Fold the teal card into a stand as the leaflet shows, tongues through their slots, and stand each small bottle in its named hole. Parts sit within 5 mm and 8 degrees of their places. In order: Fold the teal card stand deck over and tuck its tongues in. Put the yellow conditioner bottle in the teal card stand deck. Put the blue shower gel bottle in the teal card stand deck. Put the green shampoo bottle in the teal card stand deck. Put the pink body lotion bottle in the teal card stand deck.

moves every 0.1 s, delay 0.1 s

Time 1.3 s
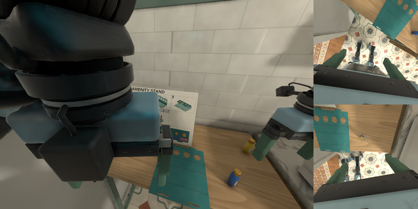C527 R578556296500600500600500504110e630498239 L487541274500600500600500503110e423522293 E499529

hold
B499501496
B497503484
B493505469
B490507455
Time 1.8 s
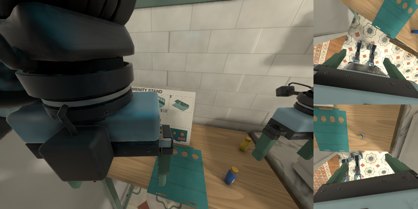C527 R578556296500600500600500504110e630498238 L487541274500600500600500503110e423522292 E499529

B488510444
B487512435
B486512431
B485512430
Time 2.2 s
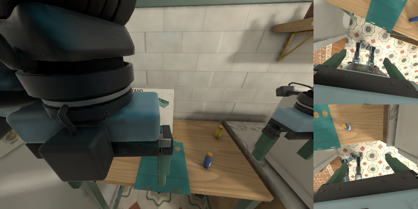C527 R578556296499600500600500504110e630498238 L487541274500600500600500503110e423522293 E499529

B486512432
B487511438
B489509448
B492507460
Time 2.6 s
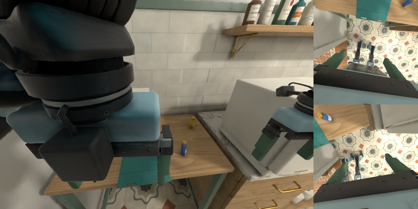C527 R578556296499600500600501504110e630498239 L487541274500600500600500503110e423522293 E499529

B495505474
B498502488
hold
hold
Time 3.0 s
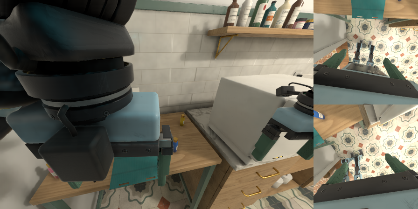C527 R578556296500600500600500504110e630498239 L487541274500600500600500503110e423522293 E499529

hold
hold
hold
Re497495498
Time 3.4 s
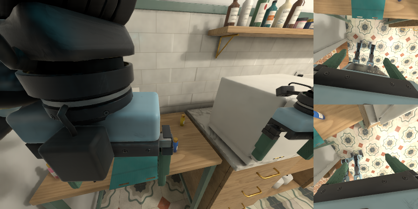C527 R578556296500600500600500504110e630498239 L487541274500600500600500503110e423522293 E499529

Re493489495
Re491487494
R498508501502501504460 L498506507501501502460e496497498
R494523505507503513460 L495518523503502505460e487494495
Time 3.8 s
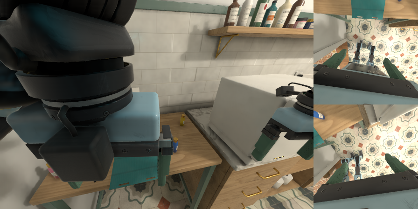C527 R578557296497600502600503503108e629495237 L487542275499600501600501503108e422521293 E499529

R489537509510505520460 L493529537504502507460e481491492
R485544510511507525460 L491535545504502507460e480488490
R483543509511507526460 L489534545504502506463e485484489
R481539508510506524460 L490532542504501504500e490486491
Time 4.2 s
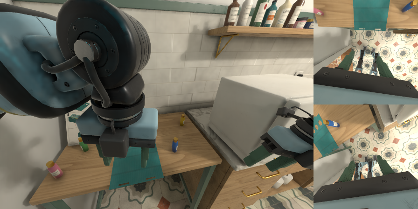C527 R572575300465592518593536497050e643519233 L483556293489599506599511500050e414516289 E499529

R481536508509505523460e519582490 L492530539503500503500e495497497
R477536508509505524464e511593489 L492530539502499502500
R472539508508505525500e501589486 L492534542
R468539508506505525500e491582487 L492535543501498500500
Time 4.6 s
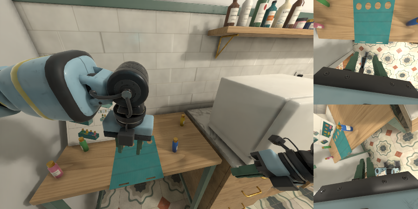C527 R562592304437570532574568497000e648556227 L479570310485599508599515501042e412520290 E499529

R461536508505504524500e482578493 L492535542501497499500
R455533506503503521500e475573497 L493535543501496498500
R448529503501502517500e468569504 L493537545500495497500
R443522501498501512500e462561512 L493538546499494496500
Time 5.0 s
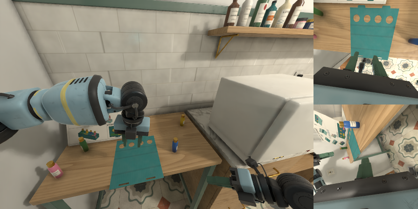C527 R543607306419545538548588498000e637589227 L475585330487599508599513507042e413530293 E499528

R439514499495500507500e458553521 L493539546498494494500
R438506498494499501500e454545529 L494536545498494493500e511531507
R440500496492499495500e449538538 L495535540497493494500
R443494495492498492500 L496529534497493494500
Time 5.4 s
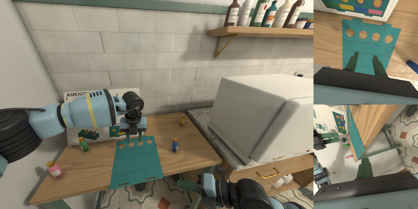C527 R516611305418546533545588490000e616610239 L472602349495600502599505516042e419543296 E499529

R448490495492498490500 L498523527498495495500
R456490495492499490500 L499515517499497496500
R467491495494499491500 L500506507
R479493496496499494500 L501501502
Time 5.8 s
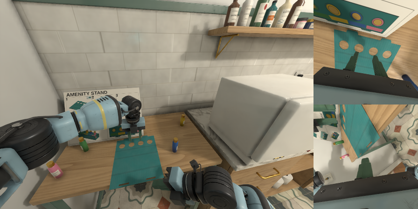C527 R496607303425561525558579482000e595615257 L470609357500600499598500521042e424548297 E499529

R491496498498499497500
hold
hold
hold
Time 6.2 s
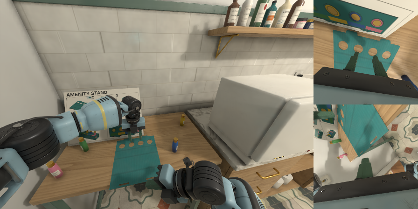C527 R493606302426563524560578481000e591614261 L470609357500600500598500521042e424548297 E499529

hold
L500509501
L499518502
L499521502
L499518502
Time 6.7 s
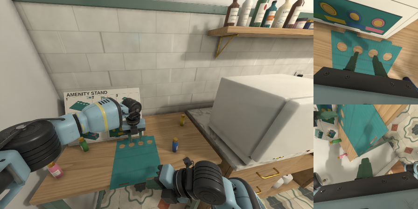C527 R494606302426563524560578481000e591614261 L470614358500600500598500521042e425551297 E499529

L500516500
L500511500
L500507500
L500507500500500500500
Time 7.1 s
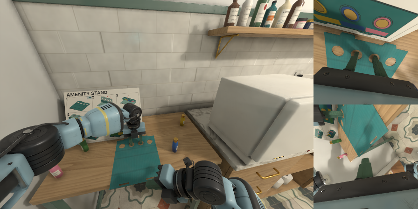C527 R494606302426563524560578481000e591615261 L470618358500600500598500521042e425553298 E499529

hold
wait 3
R499501502
hold
hold
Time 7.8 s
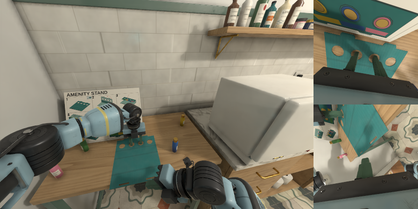C527 R493606303426563524560578481000e591615261 L470618358500600501598500521042e425553298 E499529

R500500502
hold
hold
L500507500500500500474
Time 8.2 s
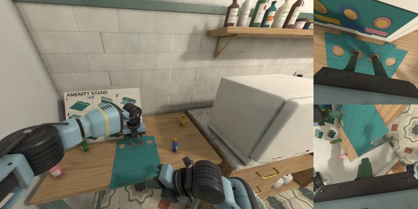C527 R493606303426563524560578481000e591615261 L470618358500600501598500521042e425553298 E499529

hold
hold
hold
hold
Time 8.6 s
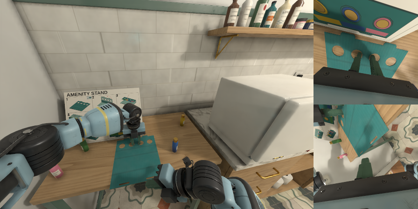C527 R493606303426563524560578481000e591615261 L470618358500600501598500521026e425553298 E499529

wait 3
L500505499
L500502499
R501506502 L500496499498500499500
R502517503 L500488499495500499500
R502523504 L500482500494500499500
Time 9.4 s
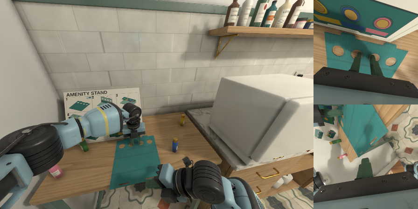C527 R494608303426563524560578481000e592615259 L470617358501600499598499521026e426552297 E499529

R502524505 L501481500493500499500
R500518508 L500485500494500499500
R498509514 L500493499
R497502516 L500501499
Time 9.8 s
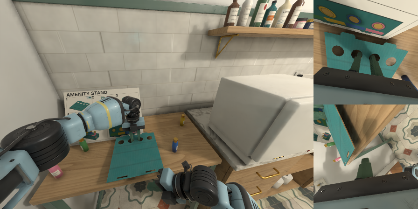C527 R494617306426563524560578481000e593616257 L470610358502599490598500521026e429550298 E499529

R497500512 L500506500
R498500506 L500510500
L500513500
L500512500
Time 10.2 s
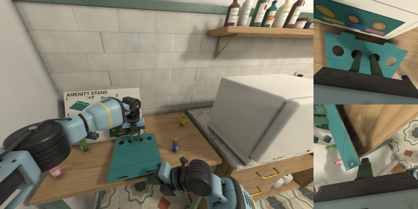C527 R493617311426563524560578481000e591616259 L470613358502599490598500521026e430552298 E499529

L500509500
L500506500
hold
hold
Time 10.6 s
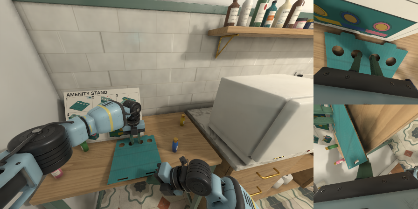C527 R493617311426563524560578481000e591616259 L470616358502599490598500521026e430554298 E499529

hold
hold
hold
R501500499
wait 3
